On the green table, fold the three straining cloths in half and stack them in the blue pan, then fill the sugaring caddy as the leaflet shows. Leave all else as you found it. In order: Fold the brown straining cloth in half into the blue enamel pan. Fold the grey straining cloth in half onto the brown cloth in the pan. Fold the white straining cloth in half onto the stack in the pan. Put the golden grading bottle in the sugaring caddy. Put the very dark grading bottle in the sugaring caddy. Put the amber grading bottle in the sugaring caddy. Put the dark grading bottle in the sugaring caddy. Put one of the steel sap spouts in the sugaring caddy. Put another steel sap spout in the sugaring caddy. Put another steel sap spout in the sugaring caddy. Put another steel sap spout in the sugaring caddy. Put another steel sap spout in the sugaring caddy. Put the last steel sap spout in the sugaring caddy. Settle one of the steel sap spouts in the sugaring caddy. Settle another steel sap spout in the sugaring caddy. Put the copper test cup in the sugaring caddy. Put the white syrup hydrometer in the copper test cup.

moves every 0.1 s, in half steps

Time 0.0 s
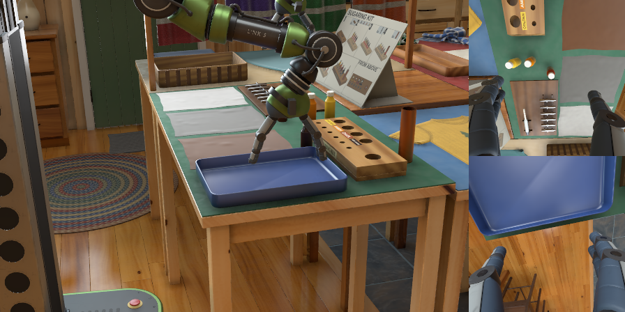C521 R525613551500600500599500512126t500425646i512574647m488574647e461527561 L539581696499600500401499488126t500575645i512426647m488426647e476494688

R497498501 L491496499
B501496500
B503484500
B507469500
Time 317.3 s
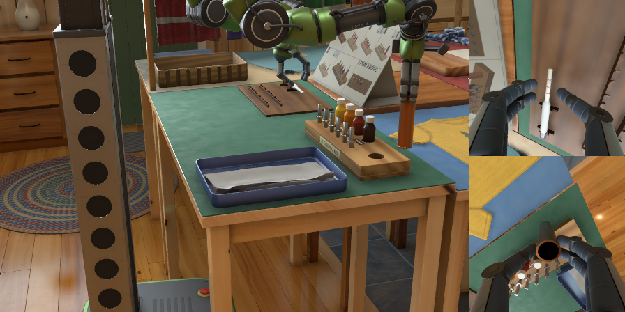C521 R603597610499600496474496404028t500478645i512523646m488523646e514548586 L551625763535593508409536478030t500524645i512477647m488476646e477557712

R451466466t500515494i500488496m500487496
R444482461
R439490458t500515495
R436494456
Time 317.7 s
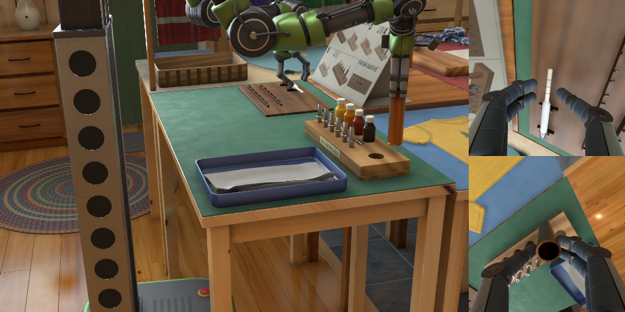C521 R595594604499600496474496404028t500478645i512523646m488523646e507552584 L551625763535593508409536478030t500524645i512477647m488476646e477557712

R436496456
R441502459
R447506464
R459508472
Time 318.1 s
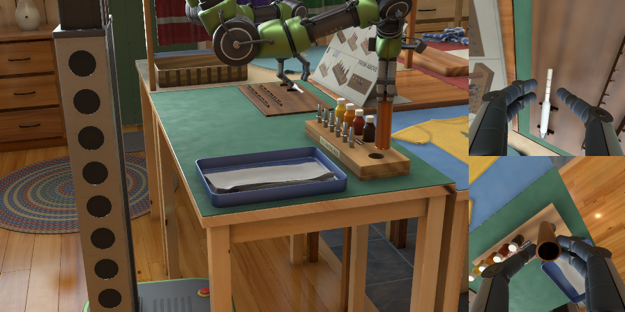C521 R586594598499600496474496404028t500478645i512523646m488523646e498556582 L551625763535593508409536478030t500524645i512477647m488476646e477557712

R469510478
R480510486
R488512492
hold
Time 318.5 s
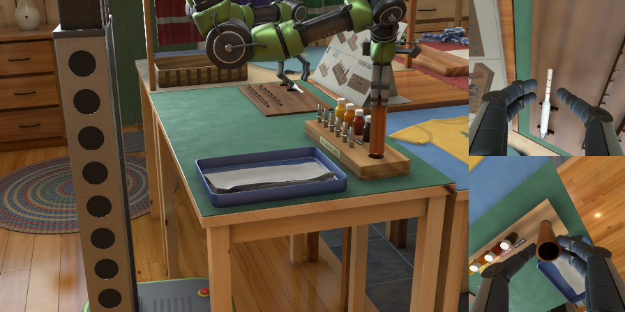C521 R583596596499600496474496404028t500478645i512523646m488523646e495558581 L551625763535593508409536478030t500524645i512477647m488476646e477557712

R498504499
hold
hold
hold
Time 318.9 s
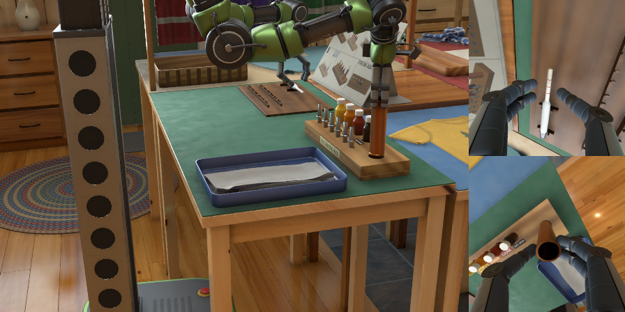C521 R583597596499600496474495404028t500478645i512523646m488523646e494558581 L551625763535593508409536478030t500524645i512477647m488476646e477557712

hold
R495500497
R493502495
R493504495
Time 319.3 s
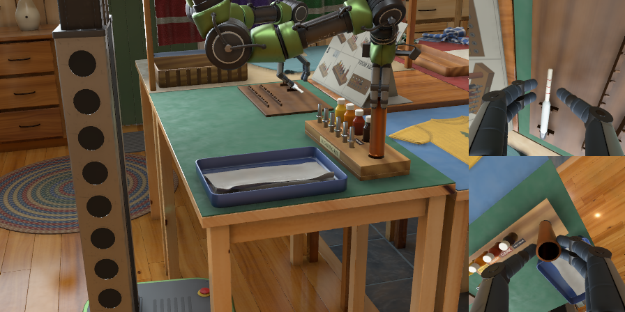C521 R583597596499600496474495404028t500478645i512523646m488523646e494558581 L551625763535593508409536478030t500524645i512477647m488476646e477557712

R495504497
R497506498
R498508499
R498510499
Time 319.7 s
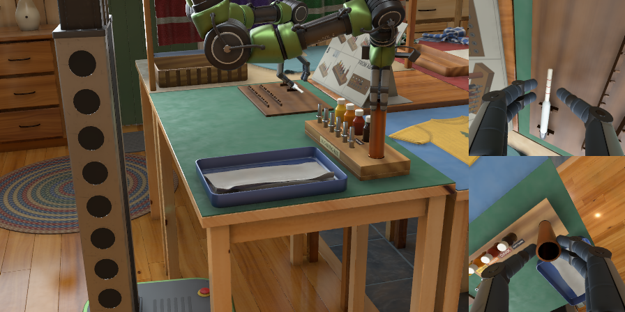C521 R583598596499600496474495404028t500478645i512523646m488523646e494558581 L551625763535593508409536478030t500524645i512477647m488476646e477557712

R498512499
R497514501
R497514501
R498514499
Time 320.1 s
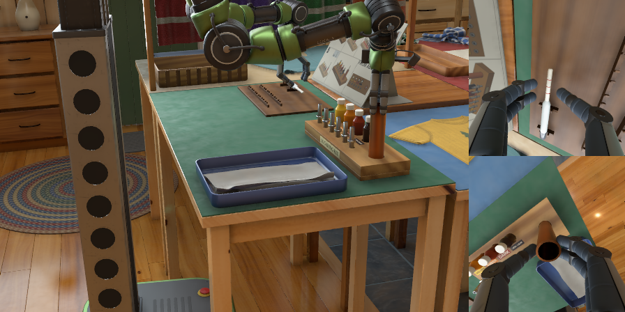C521 R583601596499600496474495404028t500478645i512523646m488523646e493558581 L551625763535593508409536478030t500524645i512477647m488476646e477557712

R498514499
R497514498
R497512498
R497510498
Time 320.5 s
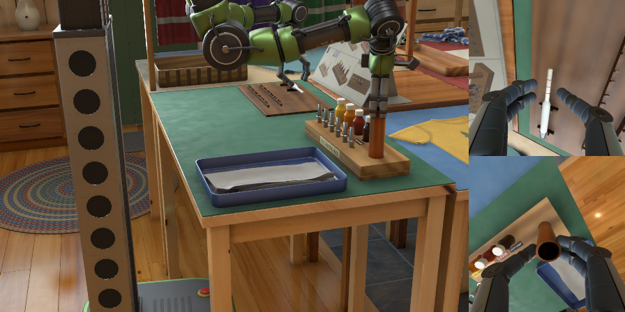C521 R583603596499600496474495404028t500478645i512523646m488523646e493558581 L551625763535593508409536478030t500524645i512477647m488476646e477557712

R498508499
R498508499
R498508499
R498508499
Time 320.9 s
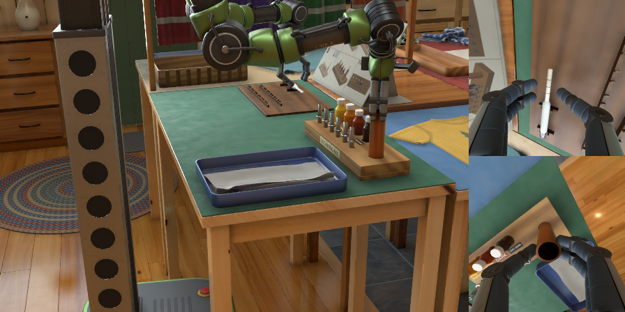C521 R583605596499600496474495404028t500478645i512523646m488523646e493558581 L551625763535593508409536478030t500524645i512477647m488476646e477557712

R498508499
R497508501
R498498499
hold
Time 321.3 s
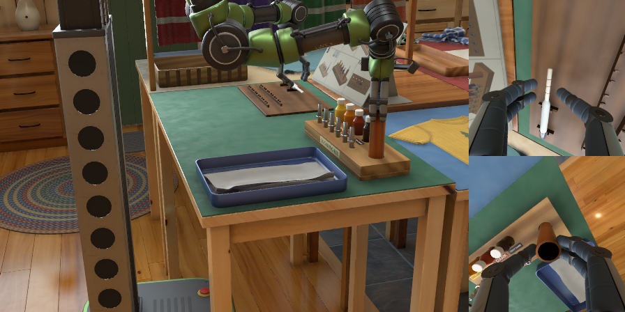C521 R583605596499600496474495404028t500478645i512522646m488523646e493558581 L551625763535593508409536478030t500524645i512477647m488476646e477556712

hold
hold
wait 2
Rt500508498i500493498m500493498
Rt500501500i500499500m500499500
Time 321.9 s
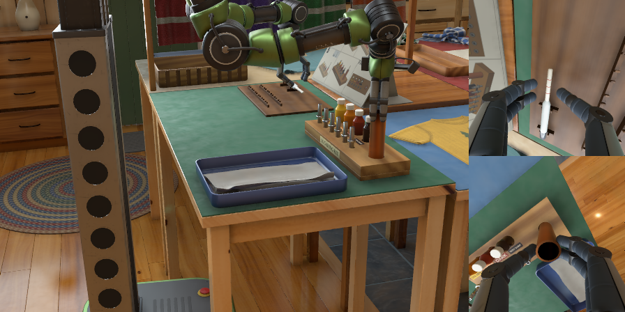C521 R583605596499600496474495404028t500478645i512522646m488523646e493558581 L551625763535593508409536478030t500524645i512477647m488476646e477557712

Rt500499500i500501500m500501500
Rt500498500i500503500m500503500
Rt500497500i500504500m500504500
Rt500493500i500506500m500506500
hold
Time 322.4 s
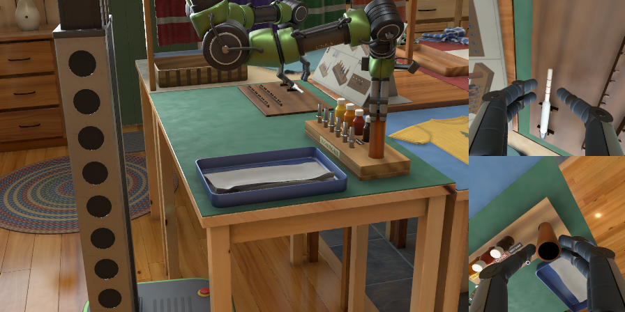C521 R583605596499600496474495404037t500473645i512527646m488527647e493558581 L551625763535593508409536478030t500524645i512477647m488476646e477557712

Rt500495500
hold
Rm500501500
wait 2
R497486501
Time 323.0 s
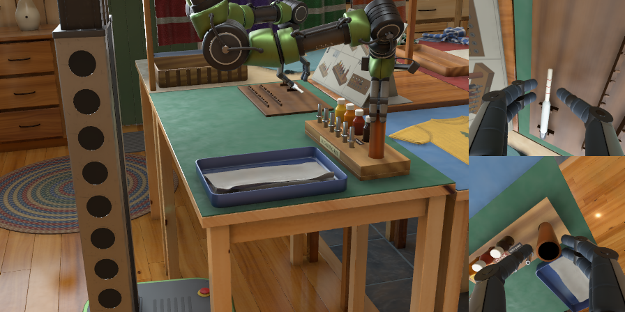C521 R583605596499600496474495404045t500468645i512530646m488531647e493558581 L551625763535593508409536478030t500524645i512477647m488476646e477557712

R497470498t500498500i500502500m500501500
R498452489502498494500
R499442477504498488500t500498500i500503500m500502500
R500444461503500485500m500502500
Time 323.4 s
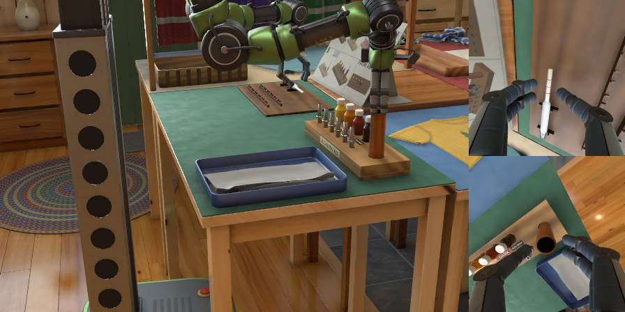C521 R583598594502600497475497403049t500467645i512532646m488532647e492559580 L551625763535593508409536478030t500524645i512477647m488476646e477556712

R501452445504500483500t500498500i500502500m500503500
R503462429503500485500
R504472420503500485500t500497500i500502500m500503500
R505478416503500485500m500502500
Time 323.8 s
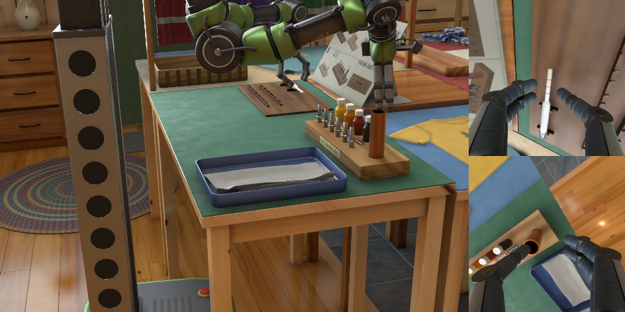C521 R584592584511599498474501403053t500464645i512534646m488535646e490559578 L551625763535593508409536478030t500524645i512477647m488476646e477557712

R505482416504500488500i500502500m500502500
R504482417502500489500
R504482417502500489500t500498500i500502500m500502500
R502484416501500491500
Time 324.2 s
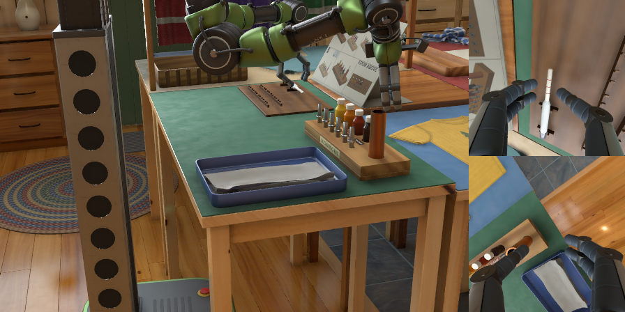C521 R585590571517599500475504403056t500463645i512536646m488536646e490559574 L551625763535593508409536478030t500524645i512477647m488476646e477556712

R501486418501500491500i500502500m500502500
R502490423501500491500
R502492431t500499500
R500494444502500494500
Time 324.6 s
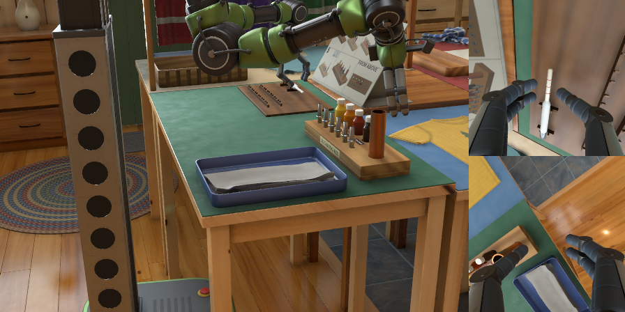C521 R585588560521598501475506403059t500462645i512537646m488537646e491559570 L551625763535593508409536478030t500524645i512477647m488476646e477556712

R501496457
R499498473
hold
hold
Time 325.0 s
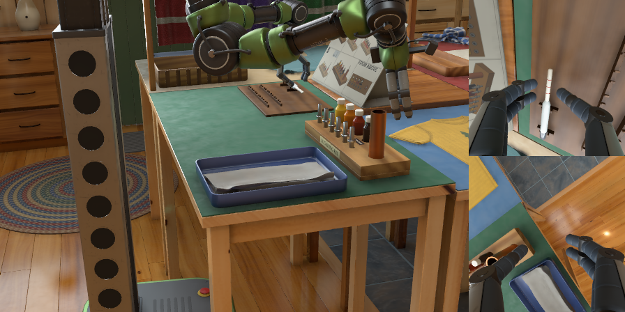C521 R586588555522598501475507403059t500461645i512537646m488538646e491558568 L551625763535593508409536478030t500524645i512477647m488476646e477556712

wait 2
L500500500499500502500t500499500i500501500
L500502500499500504500t500495499i500504499m500503500
L503506499499500509500t500499500i500501500m500499500
L504510501498500511500t500495499i500504499m500504500
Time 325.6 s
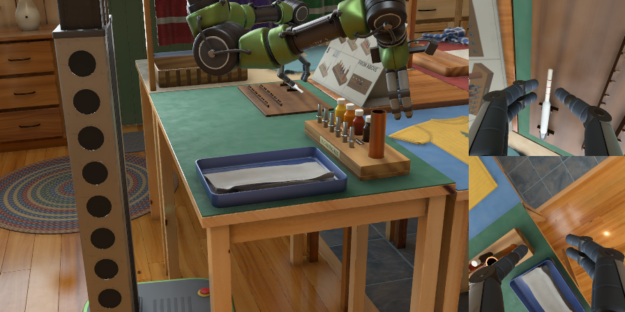C521 R585588555522598501475507403059t500461645i512537646m488538646e491558568 L551626763534594508409535478026t500521645i512479646m488478646e479556713

L506512499496500512500t500499501i500502501m500503501
L506514502496500512500t500498500i500502500m500502500
L506512502496500512500t500500501m500501501
L504512501498500511500t500498500i500502500m500502500
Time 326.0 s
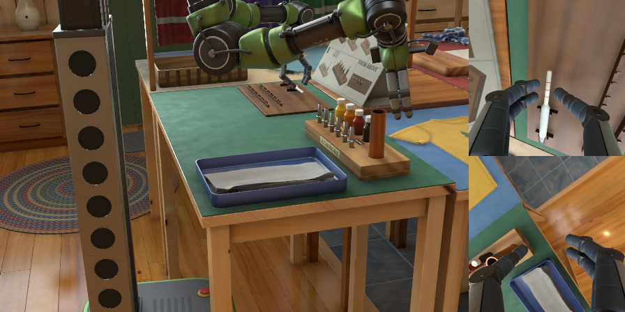C521 R586588555522598501475507403059t500461645i512537646m488538646e491558568 L552628763527596506407528477022t500519645i512481646m488480646e483553715

L506512499498500511500t500495499i500504499m500505499
L504512498499500509500t500501500i500500501m500501500
L503514499499502509500i500499500
L503514499t500503501
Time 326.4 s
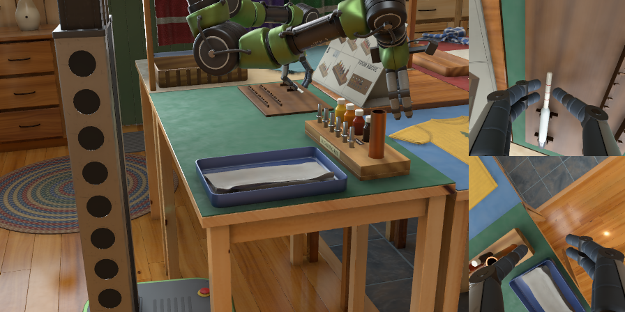C521 R586588555522598501475507403059t500461645i512537646m488538646e491558568 L553630763522597505405523477019t500519645i512482647m488482647e487551717

L502512501499500504500
L500512500
L500510500
L498508499
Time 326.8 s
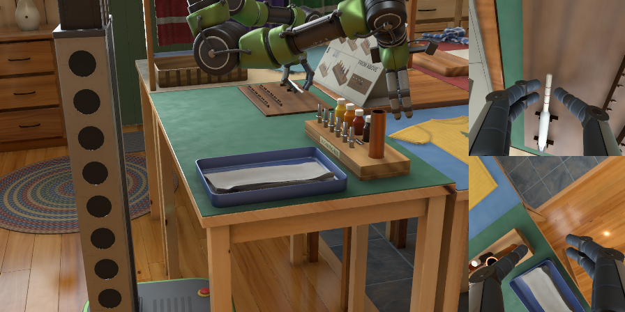C521 R586588555522598501475507403059t500461645i512537646m488538646e491558568 L553632763520598505405521477021t500520646i512481646m488481647e490549719

L498506499
hold
hold
hold
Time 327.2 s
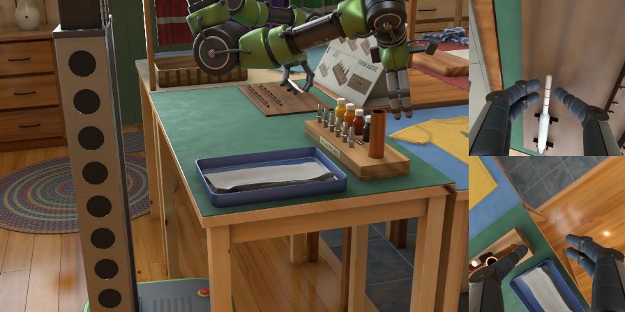C521 R586588555522598501475507403059t500461645i512537646m488538646e491558568 L554633763520598505405521477021t500520646i512481646m488481647e490549719

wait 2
Lt500494500i500504500m500505500
hold
Lt500494500m500505500
Lt500494500i500504500m500506500
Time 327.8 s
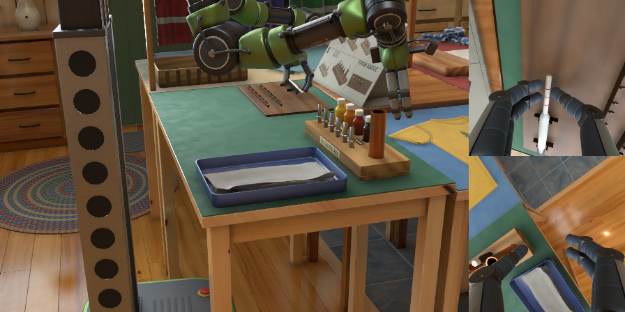C521 R586588555522598501475507403059t500461645i512537646m488538646e491558568 L554633763520598505405521477011t500514646i512485646m488486647e490549719

Lt500494500i500504500m500505500
Lt500494500i500504501m500506500
Lt500500499i500504500m500501499
Lt500497499i500501500m500503499
